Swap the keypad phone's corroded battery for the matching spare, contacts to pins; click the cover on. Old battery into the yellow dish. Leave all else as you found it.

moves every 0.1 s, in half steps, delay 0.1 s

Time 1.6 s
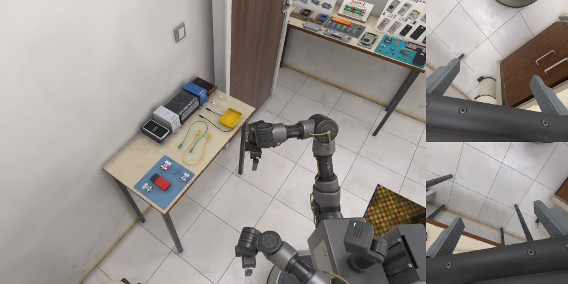C554 R540793434500600500503500400110e603729427 L523800321500600500503500400110e579727273

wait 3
Re502494511 Le496490499
R500502500e502490518 L500502500e492482499
Re502488522 Le490478498
Re502488524 Le488478498
Re502486524 Le486474497
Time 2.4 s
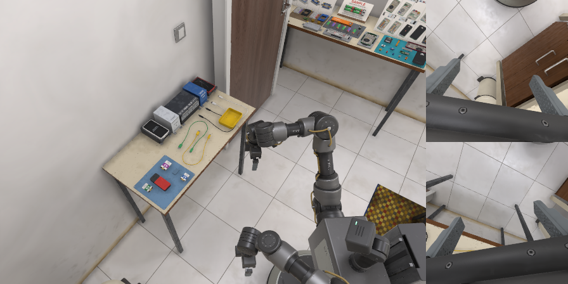C554 R540793434500600500503500400110e603727431 L523800321500600500503500400110e578723272

Re500484528 Le486470497
Re500482528 Le484468498
Re500480530 Le483468500
Re498480527 Le483468500
Re497480526 Le482468502
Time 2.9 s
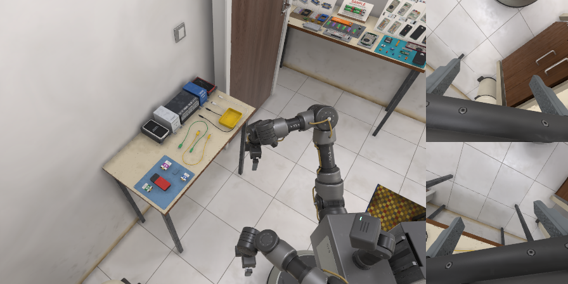C554 R540793434500600500503500400110e603722438 L523800321500600500503500400110e573715272

Re497480526 Le482468502
Re495480524 Le482468502
Re495480524 Le482470502
Re494478521 Le482470504
Re494478521 Le482470504
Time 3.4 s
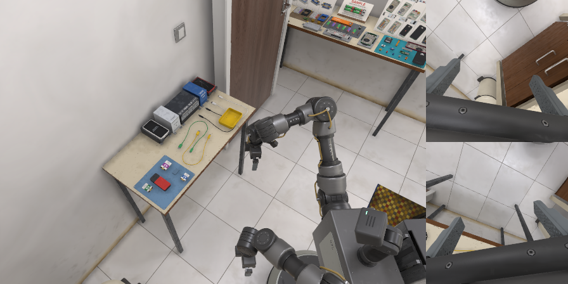C554 R539793434500600500503500400110e602717444 L523801321500600500503500400110e569708273

Re493480519 Le482472504
R500498500e494484517 L501498498e485476505
Re495486513 Le488482504
R501498498e497488509 Le490486503
R501498498e498490506
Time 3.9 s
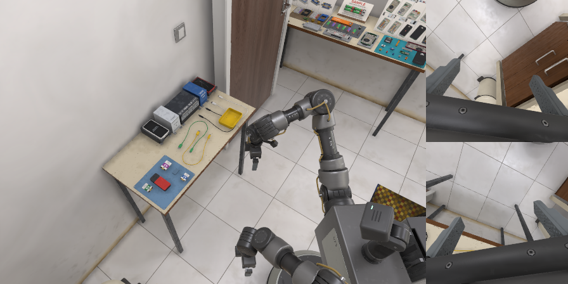C554 R540793434500600500503500400110e600712448 L523800321500600500503500400110e565702274

Re499494504
hold
R500498500
hold
L500498500
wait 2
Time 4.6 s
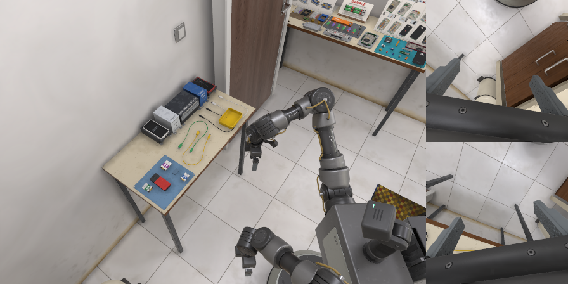C554 R540793434500600500503500400110e600712448 L523800321500600500503500400110e564701274

R500496500 L500498500
R500488500e500488500 L500488500e500488500
R501474498e499474502 L500474500e500474500
R501460498e500460500 L501458498e500460500
R501448498e501454498 L501448498e503454499
R500444500e501450496 L501444498e505452498
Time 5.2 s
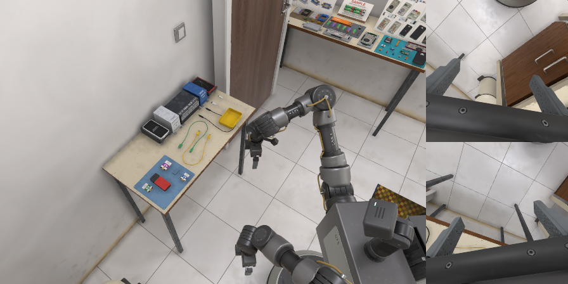C554 R540787434500600500503500400110e600705448 L523794321500600500503500400110e565694274

R500450500e501452498 L500450500e503454499
R502456501e500456500 L500456500e500456500
R500456500e500456500 L500456500e500456500
R500456500e500456500 L500456500e500456500
R501456498e500456500 L500456500e500456500
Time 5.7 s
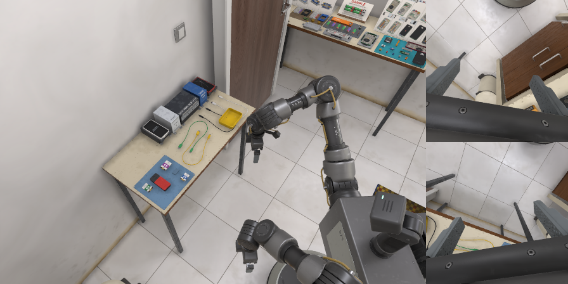C554 R540774434500600500503500400110e600693448 L523782321500600500503500400110e565683274

R501456498e500456500 L500458500e500456500
R500456500e500456500 L500456500e500456500
R500458500e499458502 L500458500e500456500
R500466500e496462505 L500466500e495460502
R500482500e496474505 L501482498e495474502
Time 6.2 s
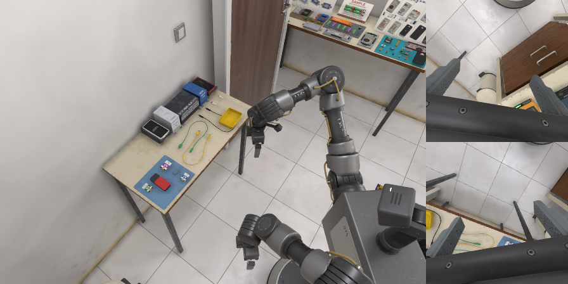C554 R540763434500600500503500400110e600682448 L523771321500600500503500400110e565672274

hold
hold
hold
hold
hold
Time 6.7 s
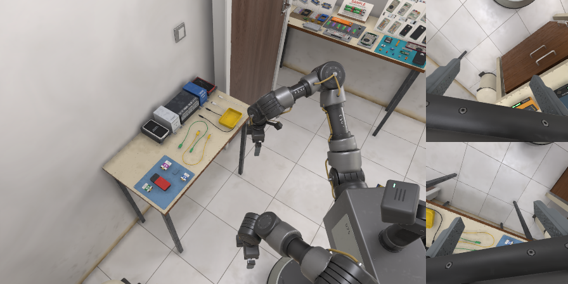C554 R539762434500600500503500400110e600681448 L523770321500600500503500400110e564670274

hold
Le487506489
Le475514480
L500500500e470518478
R501498498 Le472518479
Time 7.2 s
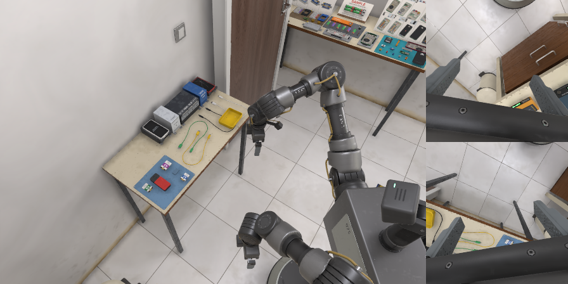C554 R540762434500600500503500400110e600681448 L523770321500600500503500400110e561673271

hold
hold
hold
hold
B500500495
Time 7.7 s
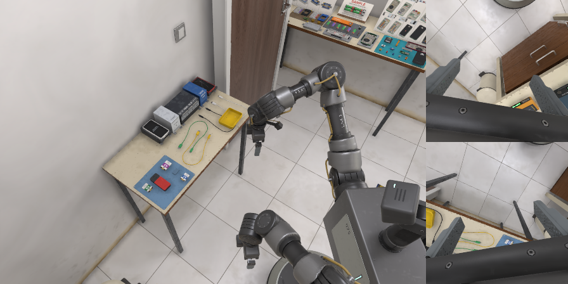C554 R540762434500600500503500400110e600681448 L523770321500600500503500400110e558674270

B500500486
B500500474
R503500503 L503498503 B500500462
B500500451
B500500443
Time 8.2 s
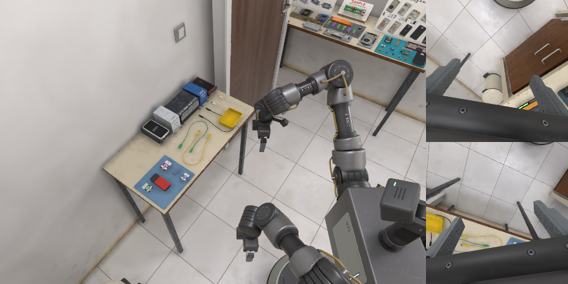C554 R551762442500600500494500400110e615681452 L525770332500600500494500400110e554674279

R502500501 L501500503 B500500436
B500500431
R503498499 B500500425
B500500424
B500500423
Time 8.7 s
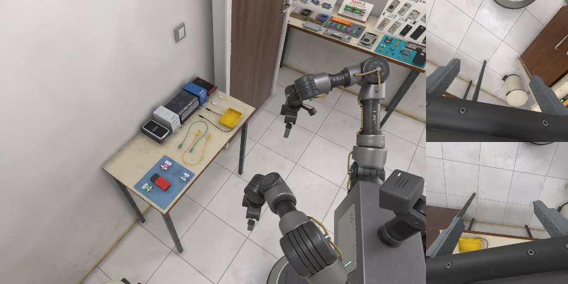C554 R588762460500600500468500405110e654681452 L534770361500600500469500405110e548674302

B500500424
B500500429
B500500435
B500500441
B500500449
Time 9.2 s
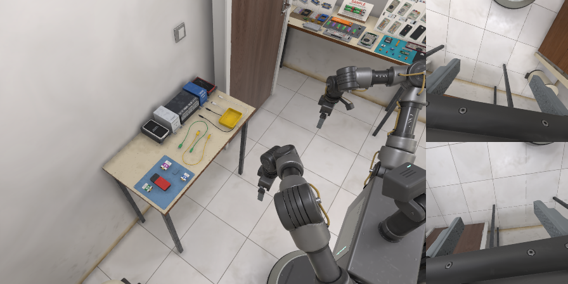C554 R630762468500600500444500417110e690681443 L551770387500600500444500417110e549674326

R498500499 B500500460
B500500471
R496498499 L497500497 B500500482
R494498498
B505500502
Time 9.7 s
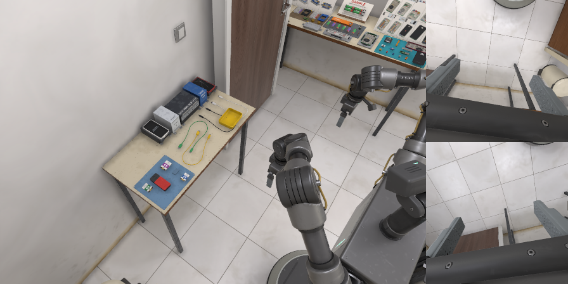C554 R649762468500600500434500424110e702681437 L560770396500600500435500424110e551674335

L496500499 B513500507
B522500510
B531500514
L494502504 B538501517
B545501520
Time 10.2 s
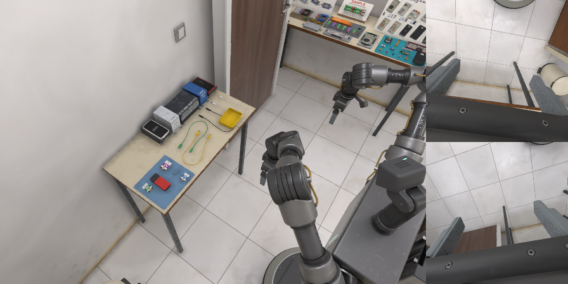C554 R635762475500600500437500422110e686681449 L549769401500600500437500422110e539674339

R496500500 B552501522
B558501524
B562502527
B566502529
B567502528
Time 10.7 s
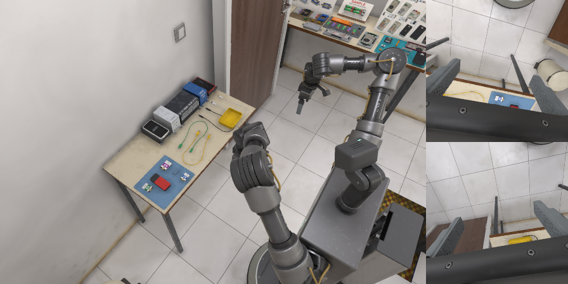C554 R594762494500600500445500417110e647681473 L516769411500600500445500416110e512674349

B569502529
B569502529
B567502528
R501498498 B567502528
B563502527
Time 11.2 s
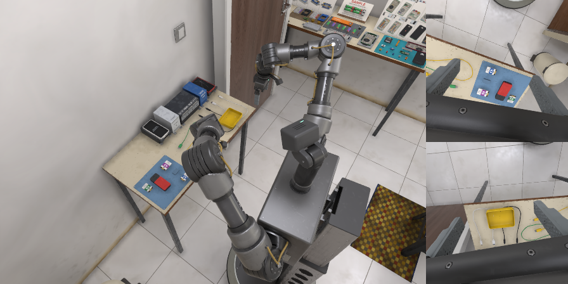C554 R544762510500600500455500411110e599681496 L476769420500600500455500411110e478674358

B558501525
B553501522
B547501520
B540501518
R505498498 B532501513
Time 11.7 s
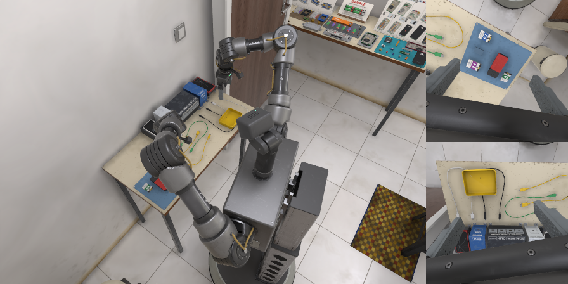C554 R503762520500600500463500407110e562681509 L443770423500600500463500407110e453674362

B523500509
B515500505
hold
hold
hold
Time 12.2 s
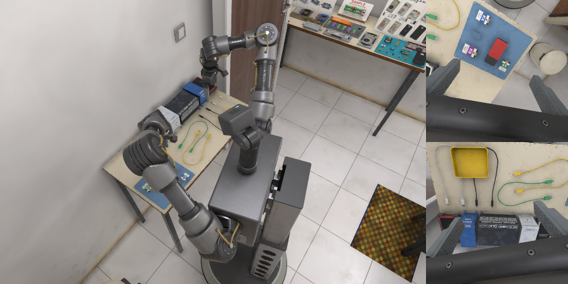C554 R492762522500600500465500406110e553681512 L434770424500600500465500406110e447674363

hold
hold
hold
hold
hold
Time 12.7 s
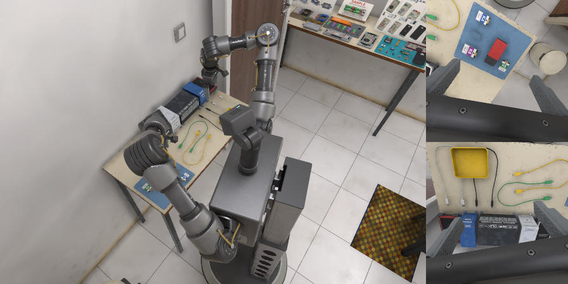C554 R491762522500600500465500406110e553681512 L434770424500600500465500406110e447674363

hold
hold
R502500501497498501500
R506500500497496503500
R513502500493496506500
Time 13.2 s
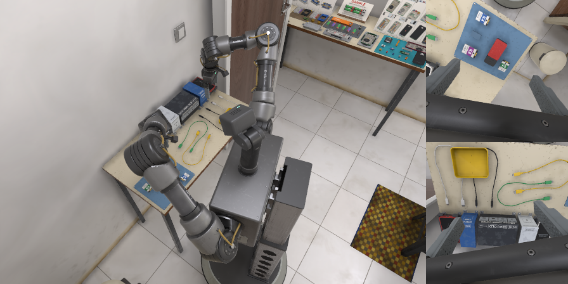C554 R492762522499600499466499406110e554682513 L434769424500600500465500406110e447674363

R517502500491494507500
R519504501490490509500
R518506498487488512500
R519510494484486513500
R518512492483482517500
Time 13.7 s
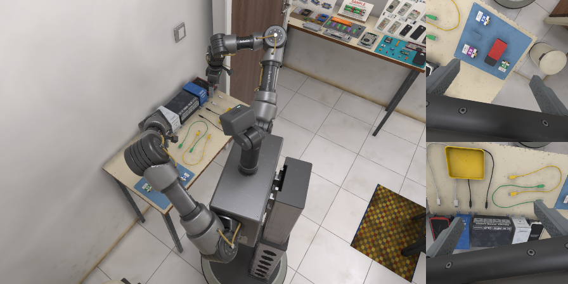C554 R496763522491599489474488404110e565690516 L434769424500600500465500406110e447674363

R514516486482478519500
R509518482481474523500
R503520475479470526500
R494520470479466528500
R484522462480462531500e517592528
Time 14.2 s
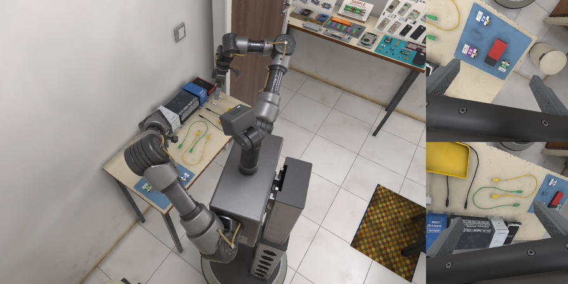C554 R499768517477592469500469405110e576707522 L434769424500600500465500406110e447674363

R476522457480458535500e504602529
R464524453479454539500e491608531
R455528449481452540500e474604529
R442534444483450541500e452602531
R429542439483450539500e429602529
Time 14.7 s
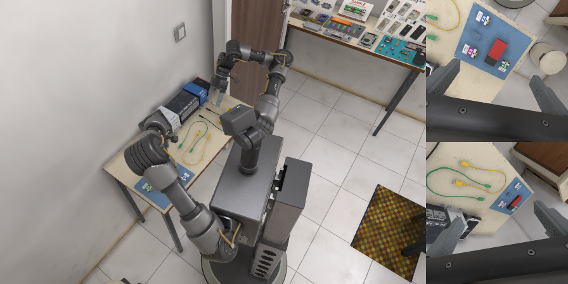C554 R491774506467575443547461421110e572734529 L434769424500600500465500406110e447674363

R418550433487452536500e414590525
R413556429490454533500e403574519
R414554427495454530500e393558513
R417550424500456528500e388542507
R422546422504456525500e384524502
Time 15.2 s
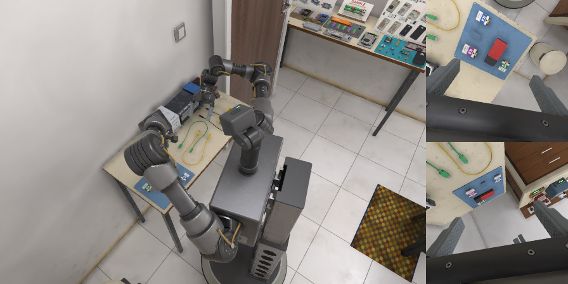C554 R470787488476560424584474453110e546752534 L434769424500600500465500406110e447674363

R428542420508454524500e380508496
R434538424511456523500e381496492
R441534429516456521500e387486481
R448532438518456520500e389470478
R456530447520458520500e400460476
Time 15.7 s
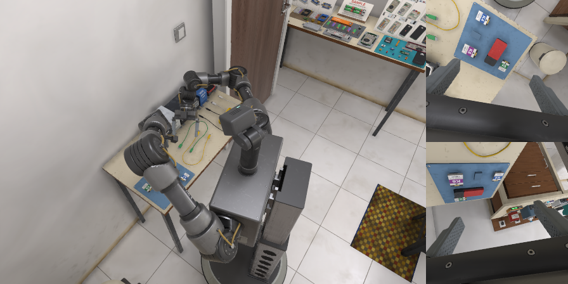C554 R453797469495564423599495490110e516750530 L434769424500600500465500406110e447674363

R460528457521460518500e409454470
R464524470522464517500e418450469
R469520480522466515500e426448468
R474516490525468514500e435450469
R478512496523472513500e447452465
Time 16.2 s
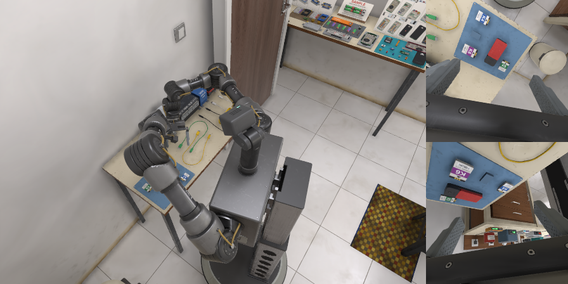C554 R444804461509577437597509524110e496738522 L434770424500600500465500406110e447674363

R480510501522476510500e455452471
R483510506518478509500e462458471
R484504509516482508500e470462476
R488504510515486506500e477472481
R491500507511490504500e483476483
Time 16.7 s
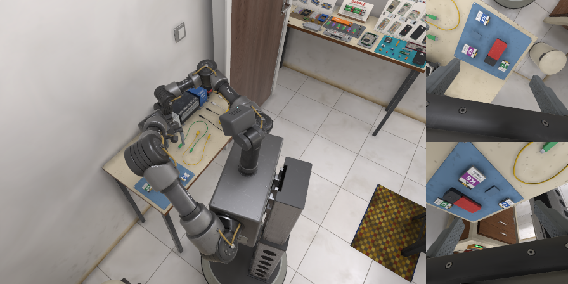C554 R439806462513587453589511544110e487728515 L434769424500600500465500406110e447674363

R494500504507494503500
hold
hold
hold
R488506491496500499460 L498506499500480500460
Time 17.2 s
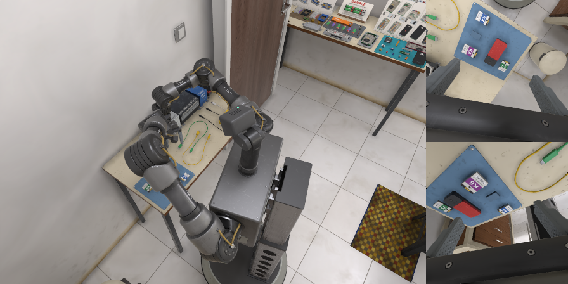C554 R438806463513589457587510548110e485726514 L434769424500600500465500406110e447674363

R474514479493500497460 L498512499500460500460
R453526461487498495460 L496516500500444500460
R437536447482500496460 L494520500500434500466
R429542437481500495460 L496522500500422500500
R432544436481500495460 L496526499500414500500
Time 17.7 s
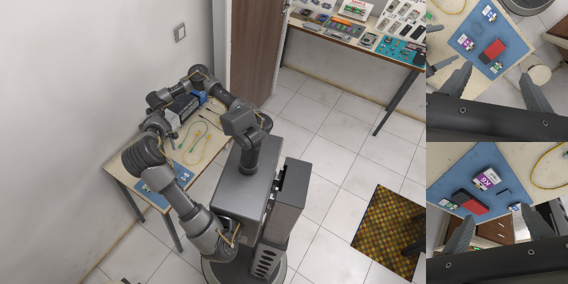C554 R428812454516584448587512547059e473734504 L433773424500600500507500400070e442679363

R443546436486500497460 L496526499500410500500
R455548436493500497463 L496526499500408500500
R470538448 L496526500500406500500
R484526464 L496526500500408500500
R492514482499502502500 L496528500499406502500
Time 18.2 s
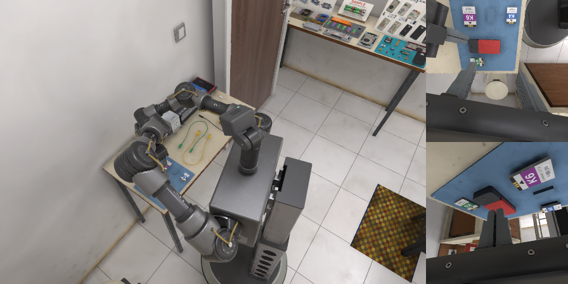C554 R416823439520579442587513547000e462743490 L432780424501600500577500436062e434687364

L497526501499408502500
L497526501500408500500
L496526500500408500500e479532505
L496526500500408500500e481532506
L496526500500406500500e481534506
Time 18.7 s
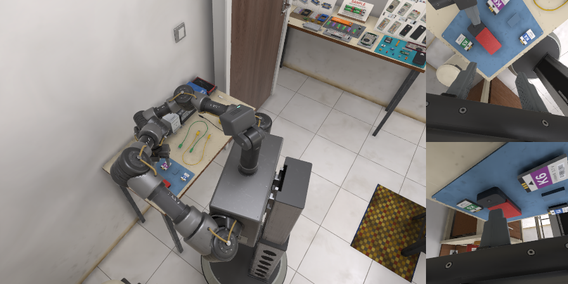C554 R415824438519579441588514546000e462744490 L431786424500600500599500512062e428696365

L496528500500406500500
L496526500500408500500
L496526500500408500500
L496526500500408500500
L496528499500408500500e490528505
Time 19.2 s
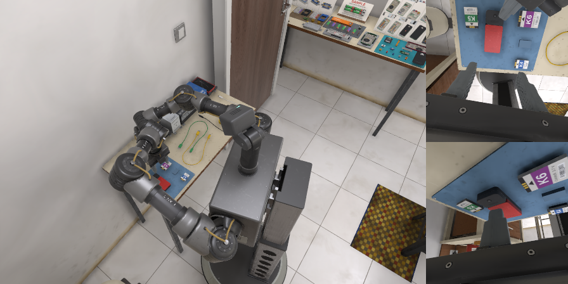C554 R415824438519579441588514546000e462744490 L430793424501600500559499581062e423706365

L496526499500408500500e496516505
L496526500499408502500e496518505
L496526500500406500500e492526505
L496528500500406500500e494520504
L496526500500408500500e494522504
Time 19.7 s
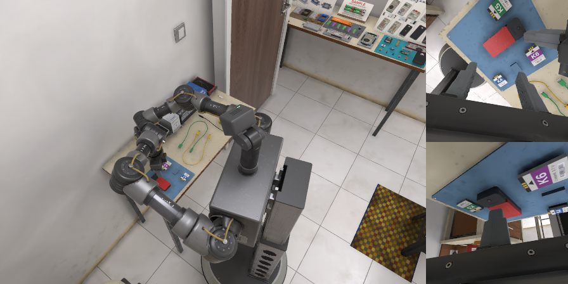C554 R415824438518579441588514546000e462744490 L428800424500600500481500598062e421711366

L496526500500408500500e492528504
L496526500500408500500e495520502
L496526500500406500500e497518503
L496526500500406500500e493526502
L496526500500406500500e495522502
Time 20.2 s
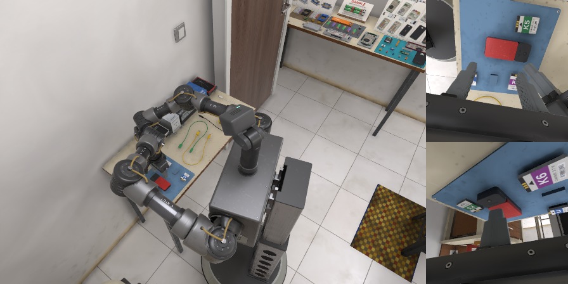C554 R415824438519579441588514546000e462744490 L427807424500600500416500554062e420717367

L496526500500406500500e495522502
L496526500500408500500e495526502
L496526500500408500500e495524502
L496526499500408500500e499516504
L496526499500408500500
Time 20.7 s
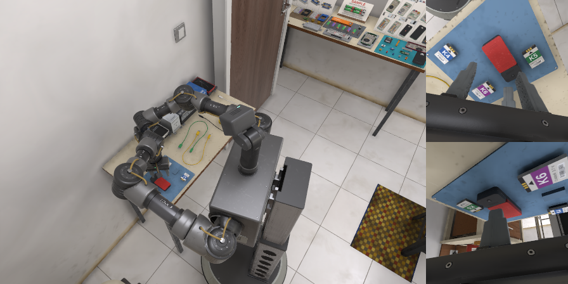C554 R415824438519579441588514546000e462744490 L426814425500600500403500475062e419723368

L496530500500412500500
L494534500500420500500
L496538499500446500500
L498536499500472500500
L502524501
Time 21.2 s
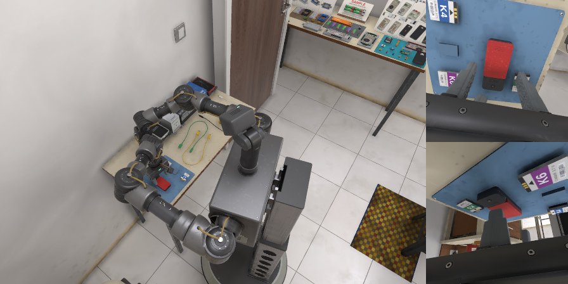C554 R415824438519579441588514546000e462744490 L425822425500600500437500422062e417733368

hold
hold
hold
R498510489 L498510499
R498520478 L499522497
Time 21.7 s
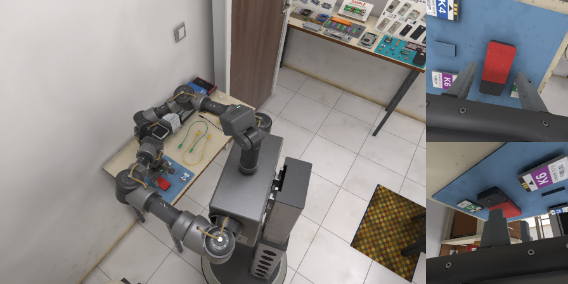C554 R415824437518579441588514546000e462744489 L425825425500600500439500421062e417734369

R498528471500502500500 L499534497
R496532477 L499536497502502501500e503516503
R499530485 L500532500e499512502
R501522492 L500522500e499512502
R503512497 L500510500e500510500
